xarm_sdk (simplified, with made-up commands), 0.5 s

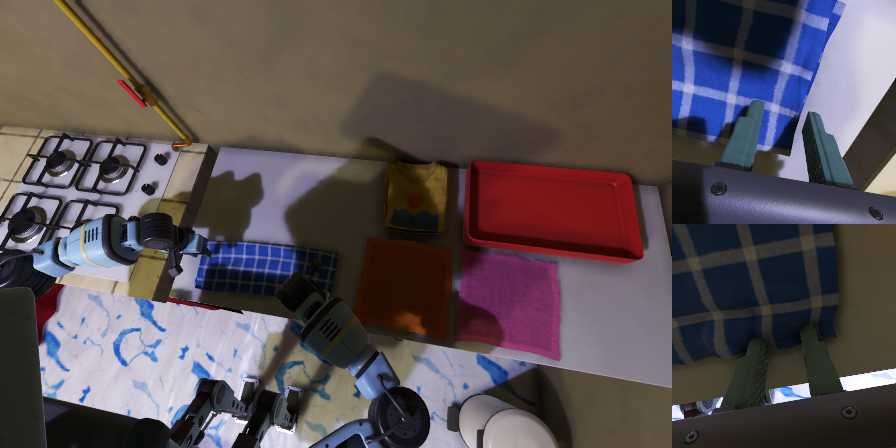R 444 -282 17, 1 0 -100, 0 -100 0, 28. L 536 82 38, 0 0 -100, -11 99 0, 34. Base. Camera 370 -456 898, 33 15 -93, 16 -98 -11
right.set_servo_cartesian([444.3, -281.9, 16.8, 180.0, -0.3, -0.1])
right.set_gripper_position(217)
left.set_servo_cartesian([535.5, 81.7, 38.5, 179.8, 0.0, -173.6])
left.set_gripper_position(259)
base.move(0.0, 0.0, 0.0)

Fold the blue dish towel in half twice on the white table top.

right.set_servo_cartesian([444.3, -281.9, 13.9, 179.9, -0.4, -0.1])
left.set_servo_cartesian([535.6, 81.8, 38.7, 179.9, -0.1, -173.6])
base.move(0.1, -0.1, 0.0)
